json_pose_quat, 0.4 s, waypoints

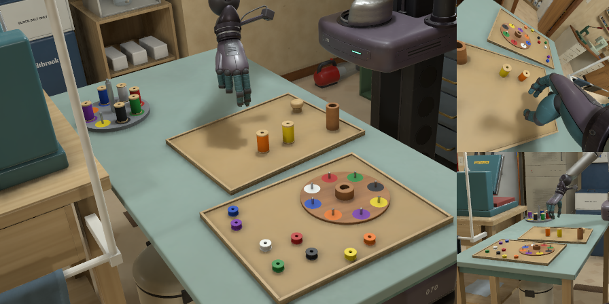R 442 5 885, 0 0 -100, 41 91 0, 36, tips 15 21 124, 24 72 125, 7 72 125, -10 40 66, -21 39 60. Base. Camera 1058 1156 1501, -38 -77 -51, -87 49 -10
{"arm": {"position": [0.442, 0.005, 0.885], "rotation": [0.001, 0.211, 0.977, -0.002], "gripper": 0.036, "thumb": [0.015, 0.021, 0.124], "index": [0.024, 0.072, 0.125], "middle": [0.007, 0.072, 0.125], "ring": [-0.010, 0.040, 0.066], "little": [-0.021, 0.039, 0.060]}, "base": [0.000, 0.000, 0.000]}

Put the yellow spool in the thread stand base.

{"arm": {"position": [0.389, 0.111, 0.867], "rotation": [0.001, 0.030, 1.000, 0.000], "index": [0.024, 0.073, 0.125], "ring": [-0.010, 0.041, 0.066]}}
